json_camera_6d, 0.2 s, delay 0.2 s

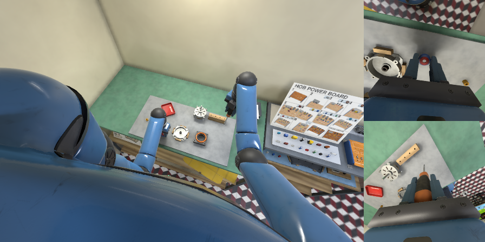R 261 -51 801, 0 50 87, 71 61 -35, 30. L -118 81 954, 0 50 87, -94 -28 16, 29. Base. Head 25 60. Camera 912, 0 -50 -87
{"right": {"position": [0.261, -0.051, 0.801], "rotation": [0.705, -0.614, 0.355, 0.709, 0.611, -0.352], "gripper": 0.030}, "left": {"position": [-0.118, 0.081, 0.954], "rotation": [-0.329, 0.820, -0.469, -0.944, -0.285, 0.164], "gripper": 0.029}, "base": [0.000, 0.000, 0.000], "head": [0.441, 1.053]}

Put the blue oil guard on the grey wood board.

{"right": {"position": [0.261, -0.051, 0.801], "rotation": [0.705, -0.613, 0.356, 0.709, 0.611, -0.352], "gripper": 0.024}, "left": {"position": [-0.119, 0.089, 0.969], "rotation": [-0.328, 0.819, -0.470, -0.945, -0.285, 0.163], "gripper": 0.044}, "base": [0.000, 0.000, 0.000], "head": [0.438, 1.053]}
